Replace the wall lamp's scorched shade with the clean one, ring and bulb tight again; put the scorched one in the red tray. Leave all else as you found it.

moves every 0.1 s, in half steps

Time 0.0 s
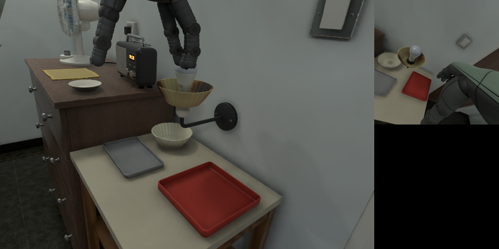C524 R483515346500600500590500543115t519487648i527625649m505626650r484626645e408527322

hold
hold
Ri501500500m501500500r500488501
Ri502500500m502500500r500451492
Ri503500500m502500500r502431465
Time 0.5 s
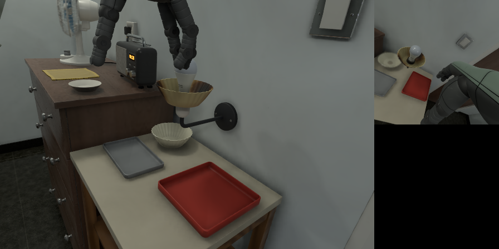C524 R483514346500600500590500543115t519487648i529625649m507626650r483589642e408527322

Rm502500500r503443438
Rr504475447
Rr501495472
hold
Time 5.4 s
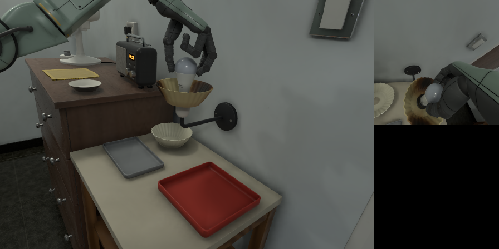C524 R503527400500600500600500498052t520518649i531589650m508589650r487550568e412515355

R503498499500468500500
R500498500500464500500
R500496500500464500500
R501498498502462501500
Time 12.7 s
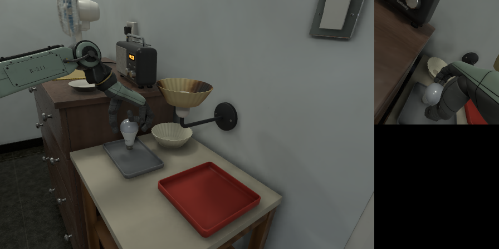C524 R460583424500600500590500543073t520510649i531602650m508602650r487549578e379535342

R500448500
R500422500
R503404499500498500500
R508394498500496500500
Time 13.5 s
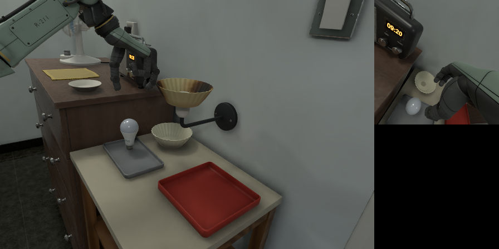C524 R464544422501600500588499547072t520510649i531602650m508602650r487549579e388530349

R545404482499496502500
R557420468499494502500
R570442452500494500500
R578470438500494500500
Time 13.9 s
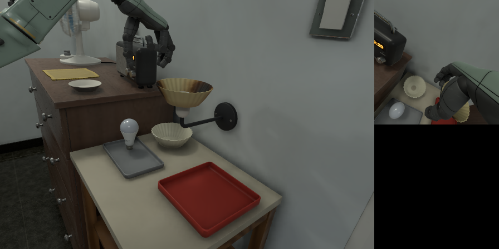C524 R477526415500600500586500551072t520510649i531602650m508602650r487549579e401523353

R578496431500494500500
R573516431500496500500
R566526436500496500500
R547524453
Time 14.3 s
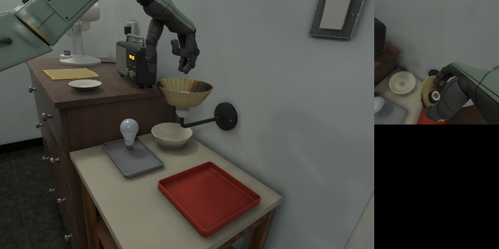C524 R493528401499600500584501554072t520510649i531602650m508602650r487549579e410521346

R530516471499498497500
R515510486
R506504494
R501502498
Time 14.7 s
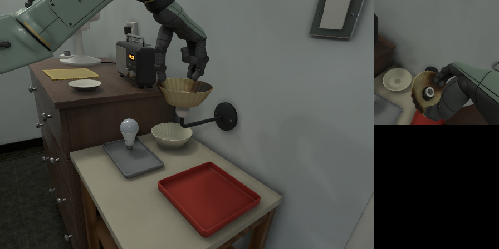C524 R497531396500600500584500555072t520510649i531602650m508602650r487549579e411521343

hold
hold
hold
hold
Rt519508501i500512499m500505501r500499502
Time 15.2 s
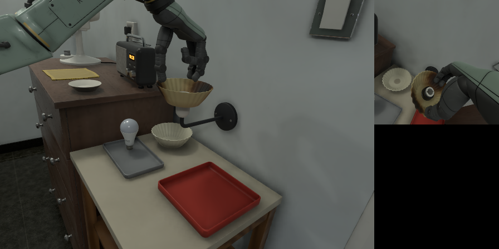C524 R498531396500600500584500555073t521510649i531602650m508602650r487549580e411521343

Rt551537493i501534493m500519501r500499519
Rt564565473i503553479m499549495r496531556
Rt542583453i503550472m498567478r492592554
Rt500578447i501528481m498550477r492615516
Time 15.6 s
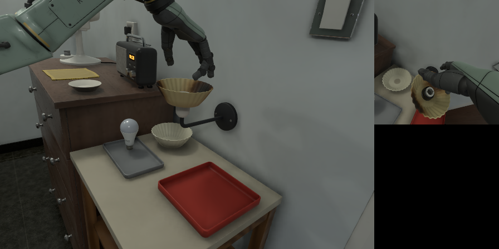C524 R497531396500600500584500555056t592588613i534662626m507665638r480611645e411521343

Rt481549465i500511490r496584483
Rt489518487i500506493m499510490
Rt496501502i501500500m499495504r500511491
Rt496490513i502491508m500440524r501473516
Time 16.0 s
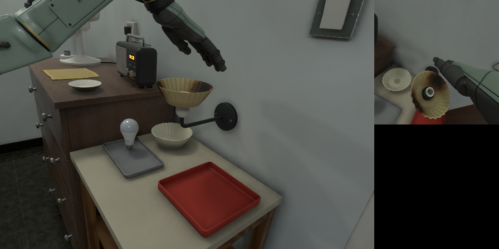C524 R498531396500600500584500555032t575618593i535667621m506672632r478668623e411521343

Rt484483519i503474521m501383500r505408515
Rt473479517i502469521m501389448r508381468
Rt473483509m500439432r507419433
Rt483491503i500489505r503474438
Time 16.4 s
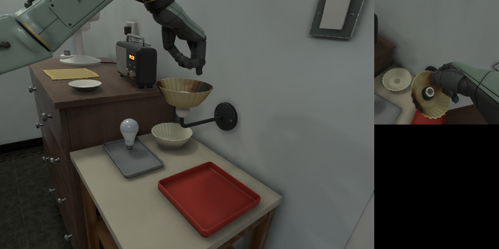C524 R497531396500600500584500555000t545596613i537635644m506548588r486545586e411521343

Rt493497501i500495502
Rt499498501m500500493r500501493
R501500498499500502500r500500498
R501502489496500507500t500498500
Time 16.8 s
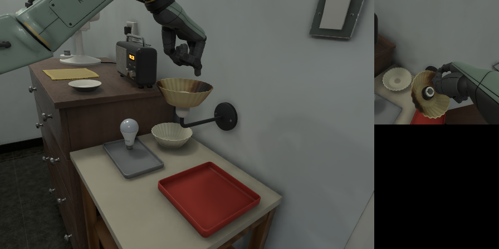C524 R497531396499600499584501555000t542594614i537632645m507548578r487546571e411521343

R506508478492500514500t500499499
R510516469488500521500
R511524467484500525500
R508536477485500523500
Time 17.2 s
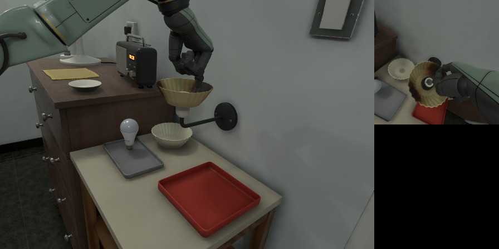C524 R499535389483598489582520554000t542593613i537631645m507548578r487546571e417516344

R500542491487500518500
R482528511494500510500
R462508527
R454500525
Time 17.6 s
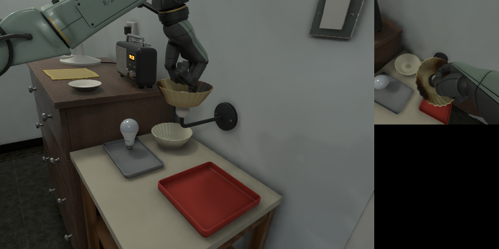C524 R495540391477596485580528553000t542593613i537633644m507548578r487546571e418515345

R455500511
R457500494
R463500477i499495502
R475500463
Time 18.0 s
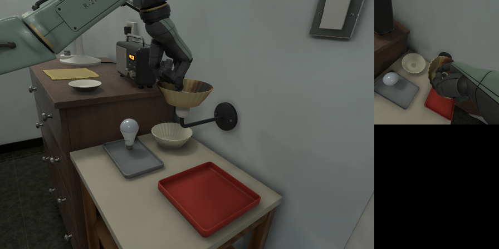C524 R485540390477596485580527554000t542593613i540633644m507548578r487546571e411520344

R489500455i496495502
R508500454i496497502
R526502457
R542502471i496503499
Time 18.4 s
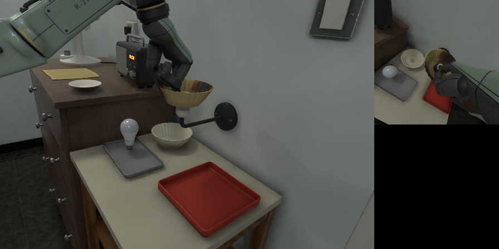C524 R486540381477596485580527554000t542593613i538623648m507548578r487546571e411522340

R548500488i495503499
R547500506498502499500i497506498
R540500523i499507498
R526500535i501508498
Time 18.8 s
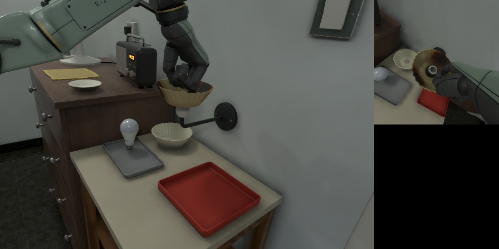C524 R495540383476596485580528552000t542593613i531626647m507548578r487546571e417518341

R514498545i502509497
R495500545i503507497
R479500541i504506497
R466500527i503503499
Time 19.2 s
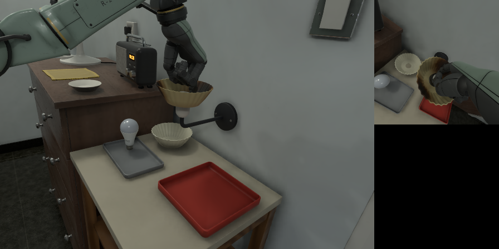C524 R493541392477596485580528553000t542593613i534638643m507548578r487546571e417516346

R461498512i504499500
R459498495i504498501
R463500479i503495502
R476500466i501496501
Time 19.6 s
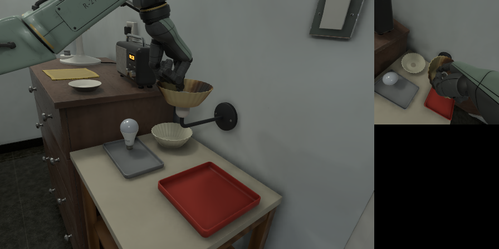C524 R485540390478596485580527553000t542593613i541638642m507548578r487546571e411520344

R488500456i498493502
R508500454i497495502
R526500457i494498502
R542502466i491498502
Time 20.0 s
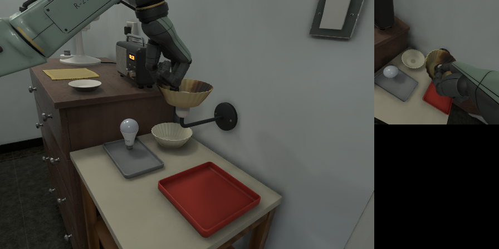C524 R486540382477596485579527555000t542593613i541624647m507548578r487546571e411522340

R551504483i492504499
R550504505i496505499
R544502524i499508498
R527500538i501509497
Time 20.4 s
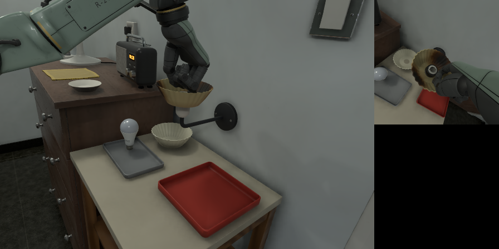C524 R495541383476596485580528553000t542593613i532627647m507548578r487546571e417518341

R512498544i502507497
R494498547i502507497
R479498541i503503499
R466500527i503501500
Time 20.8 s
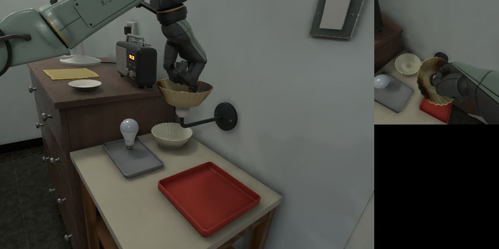C524 R493540392477596485580528553000t542593613i534637643m507548578r487546571e417516346

R461500512i503499501
R459500495i504497501
R463500479i503494502
R476500466
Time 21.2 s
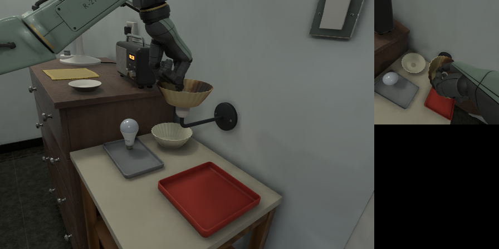C524 R485540391478596485580527553000t542593613i541637643m507548578r487546571e411520345

R489500455i498495502
R508500454i497495502
R526500457i494497502
R541502468i492501501
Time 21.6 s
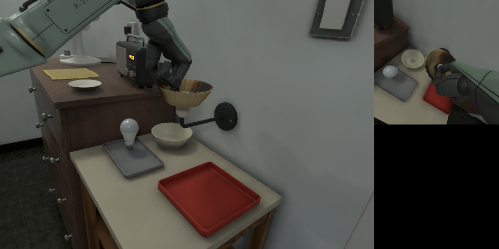C524 R486540381477596485579527554000t542593613i540623648m507548578r487546571e410522340

R550502485i493505499
R549504507i497510497
R544502524i500510496
R528500536i502510496
